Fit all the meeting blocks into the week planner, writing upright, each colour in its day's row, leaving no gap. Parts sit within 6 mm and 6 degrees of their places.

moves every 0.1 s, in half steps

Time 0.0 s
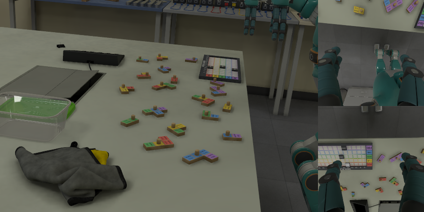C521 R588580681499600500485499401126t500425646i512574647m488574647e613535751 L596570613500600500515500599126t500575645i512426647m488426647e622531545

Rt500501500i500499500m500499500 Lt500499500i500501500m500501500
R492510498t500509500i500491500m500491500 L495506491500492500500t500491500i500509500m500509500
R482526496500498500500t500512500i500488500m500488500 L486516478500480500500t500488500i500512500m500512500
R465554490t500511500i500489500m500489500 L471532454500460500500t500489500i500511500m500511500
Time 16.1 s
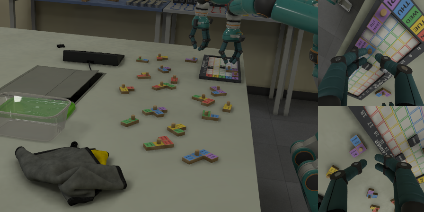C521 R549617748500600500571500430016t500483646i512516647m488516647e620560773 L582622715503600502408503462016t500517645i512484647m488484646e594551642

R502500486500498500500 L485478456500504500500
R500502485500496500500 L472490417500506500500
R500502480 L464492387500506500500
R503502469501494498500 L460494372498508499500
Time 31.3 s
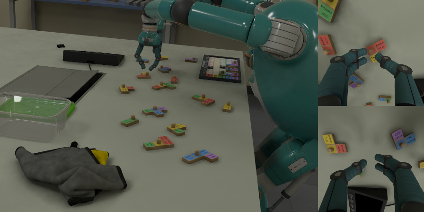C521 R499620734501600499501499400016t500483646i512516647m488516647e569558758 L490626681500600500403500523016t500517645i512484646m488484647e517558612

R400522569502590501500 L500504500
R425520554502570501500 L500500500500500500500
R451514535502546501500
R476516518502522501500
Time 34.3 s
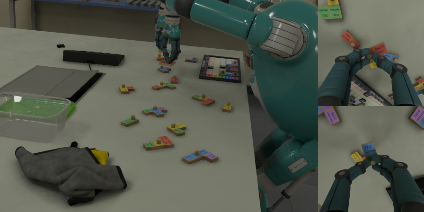C521 R510620752500600501450500414002t500490646i512510647m488510647e584556764 L515618689499600500446500584002t500510646i512490647m488492646e519552614

R623490524500496500500 L603486530501590498500
R623490524 L605488530501592498500
R622492523499496497500 L603488530500592500500
R621494525 L603492530498590499500
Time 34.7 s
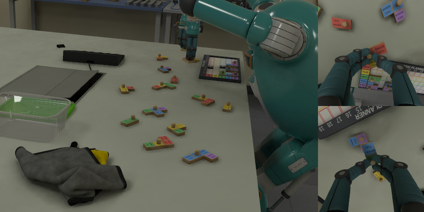C521 R537618757499600501452500412002t500490646i512510647m488510647e610548767 L538615695500600500513500599002t500510646i512490647m488492646e524551621

R622496523498496499500e620468478 L598496527498586499500
R622498523e618474468 L576502522501566498500
R620500522498498499500e616478458 L549506514501542498500
R622504523499496497500e609478449 L522506506501520498500
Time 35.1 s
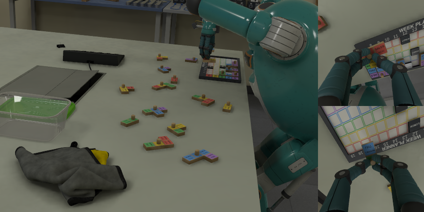C521 R564617762499600500454500411002t500490646i512510647m488510647e637542760 L555615700500600500559500581002t500510646i512490647m488492646e530552629

R615508522e598482444 L506502501500506500500
R588512518501498498500e572488454
R556518512
R526530505 L497500501
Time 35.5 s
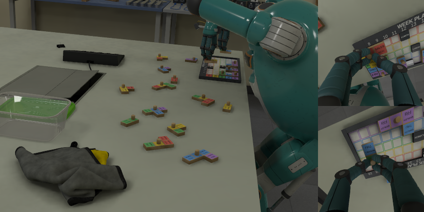C521 R584620766500600500456500410002t500490646i512510647m488510647e653539750 L556616700500600500561500579002t500510646i512490647m488492646e531552629

R508540502
R500528500
hold
hold
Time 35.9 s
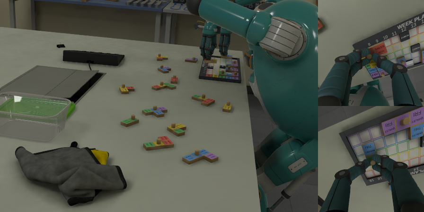C521 R585626766500600500456500410002t500490646i512510647m488510647e652539751 L556616700500600500561500579002t500510646i512490647m488492646e531552629

hold
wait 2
R499504502500496500500
R501508503
R501508503500498500500
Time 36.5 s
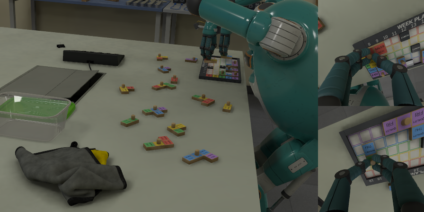C521 R585626766500600500457500410002t500490646i512510647m488510647e652539751 L556616700500600500561500579002t500510646i512490647m488492646e531552629

R499508502
R500508500
R502508501
R500510500
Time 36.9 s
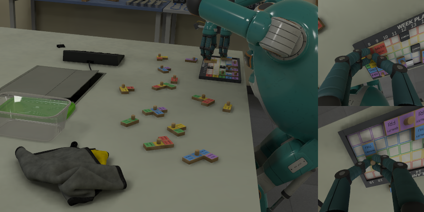C521 R585628766500600500457500410002t500490646i512510647m488510647e651539752 L556616700500600500561500579002t500510646i512490647m488492646e531552629

R500510500
hold
hold
hold
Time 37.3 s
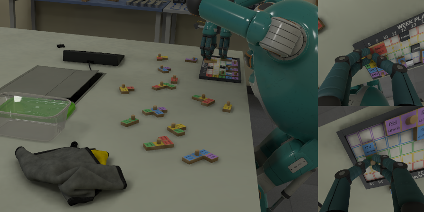C521 R585629766500600500457500410002t500490646i512510647m488510647e650539752 L556616700500600500561500579002t500510646i512490647m488492646e531552629

Re508514502
Re516528503
Re518536504
Re518536504
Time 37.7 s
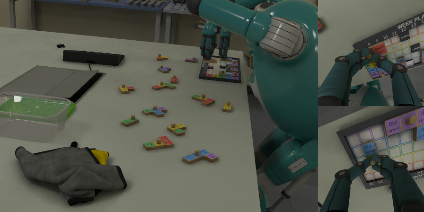C521 R585629766500600500457500410002t500490646i512510647m488510647e653544753 L556616700500600500561500579002t500510646i512490647m488492646e531552629

Re516538503
Re514540504
Re512540503
Re513538501 L502502501
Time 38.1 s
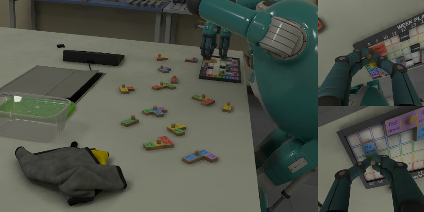C521 R585630766500600500457500410002t500490646i512510647m488510647e656552754 L556615700500600500561500579002t500510646i512490647m488492646e531552629

Rt500501500i500499500m500499500 L514518498500506500500
Rt500499500i500501500m500501500 L524534496500510500500
Rt500498500i500502500m500502500e498488499 L520542496
Rt500496500i500504500m500504500 L507540499500502500500e502514505
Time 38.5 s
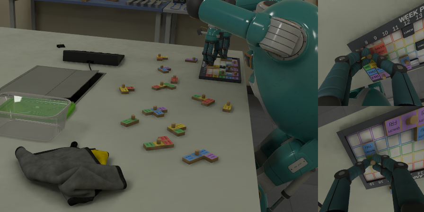C521 R585630766501600500457500410005t500489646i512511647m488511647e656554754 L559623699500600500565500576002t500510646i512490647m488492646e531555630

R498498499t500495500i500505500m500505500 L501524498
R500494500t500494500i500506500m500506500e501490498 L500508500
R500476500i500503500m500503500e505480494 L500502500
R500458500
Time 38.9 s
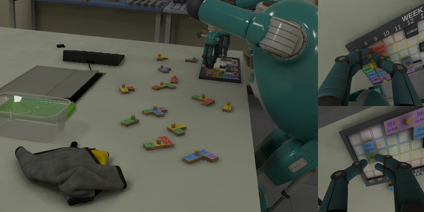C521 R585626766500600500457500410016t500483646i512516647m488516647e656552753 L559625699500600500565500576002t500510646i512490647m488492646e531556631

R502466514
R507486534
R512492565
R516490584e496502505
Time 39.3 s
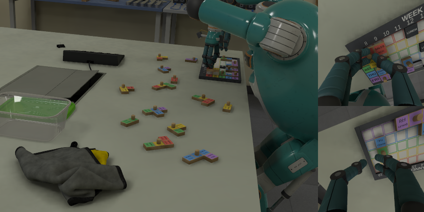C521 R587622777500600500457500410016t500482646i512516647m488516647e656550753 L559625699500600500565500576002t500510646i512490647m488492646e531556631

R508490550
R498492495
R490484454
R488476431e505464485
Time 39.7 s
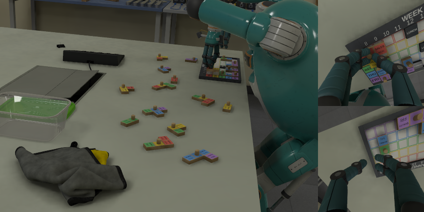C521 R587619776500600500457500410016t500482646i512516647m488516647e656550753 L559625699500600500565500576002t500510646i512490647m488492646e531556631

R487474437e500454485
R491472458e500486496
R493476481e504510502
hold
